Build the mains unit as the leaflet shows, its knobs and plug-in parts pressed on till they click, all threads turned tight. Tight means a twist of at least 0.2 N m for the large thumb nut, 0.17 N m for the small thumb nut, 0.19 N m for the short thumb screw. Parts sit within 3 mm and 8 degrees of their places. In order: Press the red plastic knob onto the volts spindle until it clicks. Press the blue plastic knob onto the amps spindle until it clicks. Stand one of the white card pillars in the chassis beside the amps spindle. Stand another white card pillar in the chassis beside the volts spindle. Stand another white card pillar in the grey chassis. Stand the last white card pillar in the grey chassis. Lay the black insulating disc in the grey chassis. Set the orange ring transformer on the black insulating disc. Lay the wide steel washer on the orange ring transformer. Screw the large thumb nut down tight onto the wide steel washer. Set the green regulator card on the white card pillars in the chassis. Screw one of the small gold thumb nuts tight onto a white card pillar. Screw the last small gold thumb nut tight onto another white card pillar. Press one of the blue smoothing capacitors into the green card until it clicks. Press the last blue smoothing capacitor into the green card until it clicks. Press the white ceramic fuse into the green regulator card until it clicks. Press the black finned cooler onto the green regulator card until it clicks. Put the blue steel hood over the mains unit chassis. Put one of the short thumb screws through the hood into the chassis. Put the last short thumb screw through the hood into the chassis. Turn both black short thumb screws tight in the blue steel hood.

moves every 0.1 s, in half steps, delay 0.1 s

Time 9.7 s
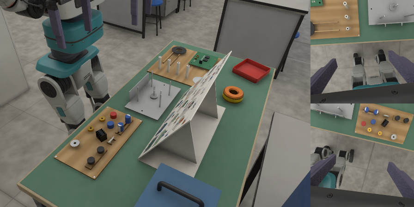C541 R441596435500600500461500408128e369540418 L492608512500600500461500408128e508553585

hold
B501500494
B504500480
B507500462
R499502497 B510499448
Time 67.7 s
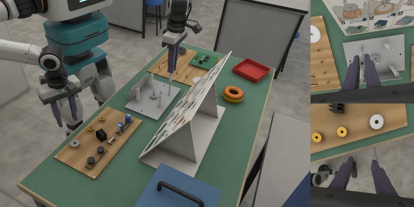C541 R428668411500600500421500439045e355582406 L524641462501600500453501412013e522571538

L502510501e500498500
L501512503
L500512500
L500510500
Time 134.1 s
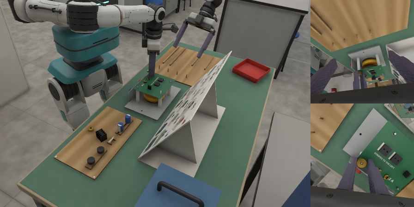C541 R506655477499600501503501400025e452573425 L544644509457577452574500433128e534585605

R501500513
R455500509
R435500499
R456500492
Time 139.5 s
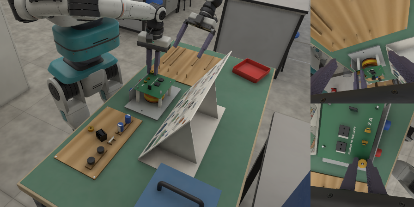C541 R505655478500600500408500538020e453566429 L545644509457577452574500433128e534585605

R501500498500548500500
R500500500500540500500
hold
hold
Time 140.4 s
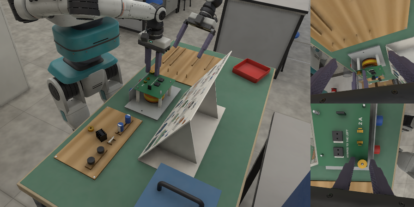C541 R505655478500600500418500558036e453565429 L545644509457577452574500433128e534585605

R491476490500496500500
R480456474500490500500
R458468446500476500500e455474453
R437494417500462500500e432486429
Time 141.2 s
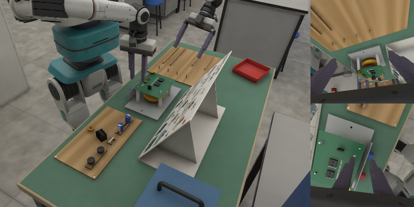C541 R488650456501600500404500527036e433560410 L545644509457577452574500433128e534585605

R425508404499456502500e396512448
R423510403499456502500e394514458
R425508404499456502500
R425508404499456502500
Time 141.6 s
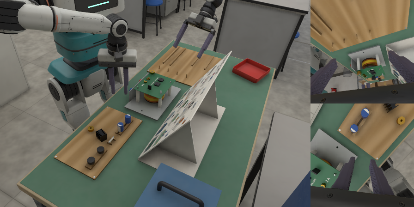C541 R471652435501600500400501494036e409563398 L545644509457577452574500433128e534586605

R425510404497456501500
R428516407497456501500
R442540426499460502500e427526498
R459564446499466502500
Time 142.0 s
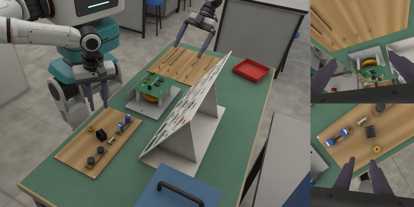C541 R455654415501600500408501462036e384569394 L545644509457577452574500433128e534586605

R479564472497478501500
R493548491497490501500
R499526497
R501508498500500500500
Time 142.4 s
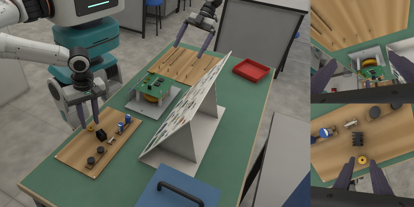C541 R449667407500600500416500446036e380575394 L545644509457577452574500433128e534585605

hold
hold
R500520500
R499538502
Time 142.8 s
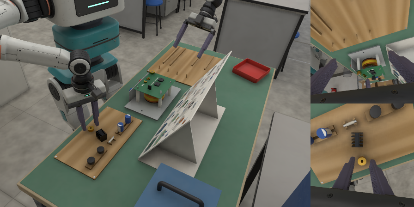C541 R449668407500600500416500446036e380575394 L545644509457577452574500433128e534585605

R499530502500502500500
hold
hold
hold
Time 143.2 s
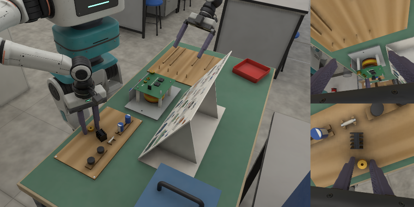C541 R449673407500600500415500447036e381577393 L545644509457577452574500433128e534585605

R500500500500500500464
hold
hold
hold
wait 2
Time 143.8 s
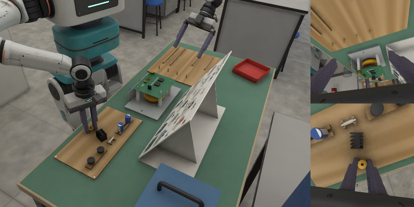C541 R449673407500600500415500447020e381577393 L545644509457577452574500433128e534585605

R500488500
R502466501
R520454510500496500500
R549458527500488500500e550474499
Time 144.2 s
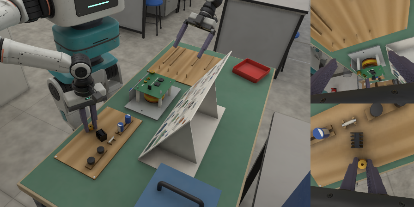C541 R449670407500600500415500447020e380576393 L545644509457577452574500433128e534585605

R577464543500482500500e584472500
R593466552500480500500e599474506
R599464554500478500500
R598462556501478498500
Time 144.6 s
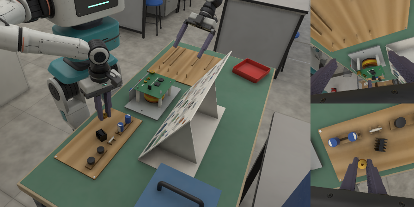C541 R464661415500600500422500437020e396571394 L545644509457577452574500433128e534586605

R600464557501478498500
R600464557501478498500
R600464557501478498500
R598464556500478500500e591486551
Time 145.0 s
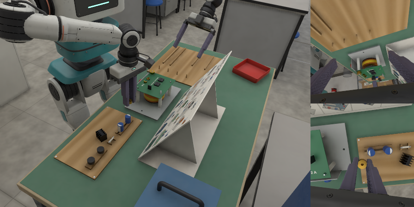C541 R486653428500600500434500425020e419568400 L545644509457577452574500433128e534586605

R596466555498478499500
R593468552499478497500
R570488540501484498500
R541516521501490498500
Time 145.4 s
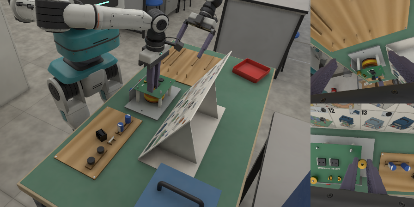C541 R509645441500600500449500414020e442567415 L545644509457577452574500433128e534585605

R517526507
R504516500
hold
hold
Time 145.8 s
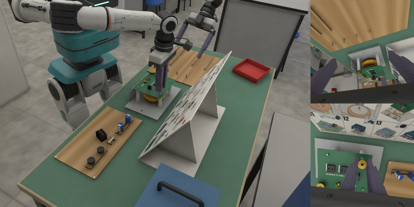C541 R513649442500600500451500413020e444570416 L545644509457577452574500433128e534585605

hold
R502500501
R506502500
R504504500
R502506501
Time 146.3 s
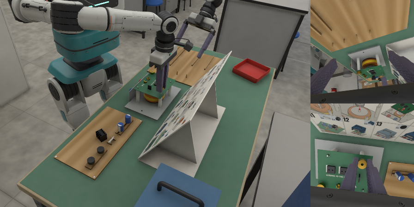C541 R514649442500600500451500413020e444570416 L545644509457577452574500433128e534586605

R500508500
R500510500
R500512500
R499514502
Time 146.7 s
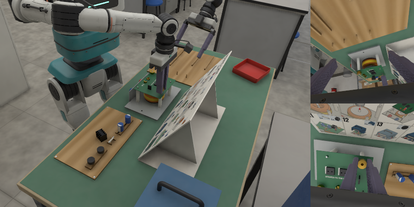C541 R514651442500600500451500413020e444571416 L545644509457577452574500433128e534585605

R500516500
R500514500
hold
R500504500
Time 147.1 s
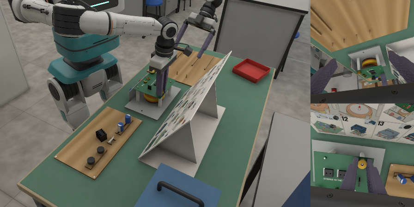C541 R514654443500600500451500413020e445572416 L545644509457577452574500433128e534585605

hold
hold
R500500500
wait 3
R500500500500500500510
R500500500500500500505
hold
hold
R502502501
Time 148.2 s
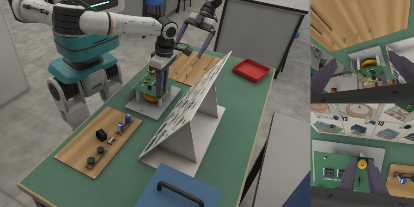C541 R514654443500600500451500413025e445572416 L545644509457577452574500433128e534586605

R504502506
R498504510
R482502516
R472500516
